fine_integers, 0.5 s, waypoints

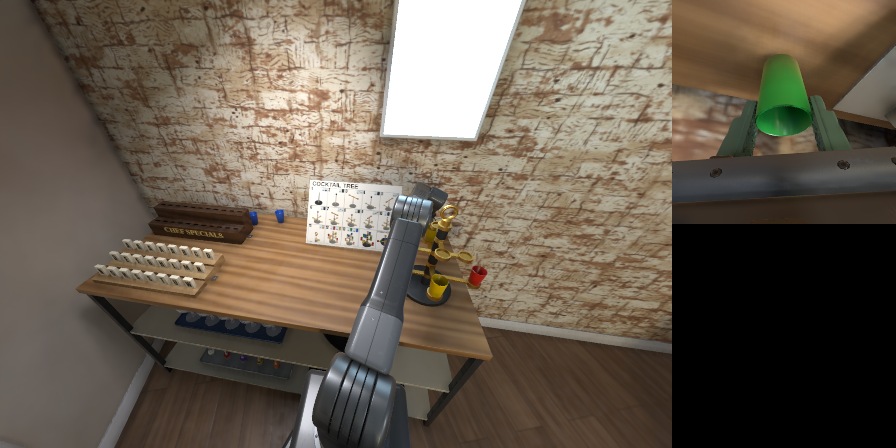R 860 -231 836, 38 18 -91, -42 91 0, 45. Base. Head 9 36. Camera -80 12 1487, 80 12 -58, 15 -99 0
85960,-23104,83562,-5876,26500,1352,4525,0,0,0,1489,6196

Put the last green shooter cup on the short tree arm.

82181,-24903,94668,-5876,26489,1327,4077,-2,14,0,1492,6195
